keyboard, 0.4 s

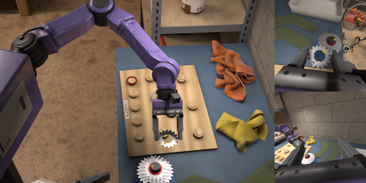R -59 855 401, 89 7 45, 46 -9 -88, 94. L 98 1033 683, 4 70 -72, -100 -1 -6, 67. Base. Camera 1210, 0 76 65, 100 0 0

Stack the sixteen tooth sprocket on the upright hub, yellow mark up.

L> a13 r2 s28 e17 x10
